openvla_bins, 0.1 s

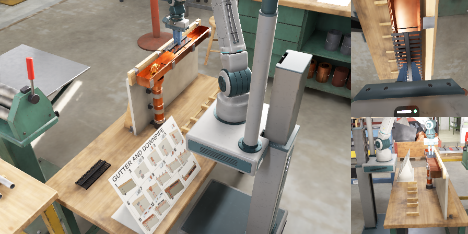R 10 -379 1717, 2 77 64, -85 -32 42, 11. Base. Camera 1211, -4 -77 -64

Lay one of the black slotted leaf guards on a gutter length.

128 129 129 131 126 130 0 128 128 128
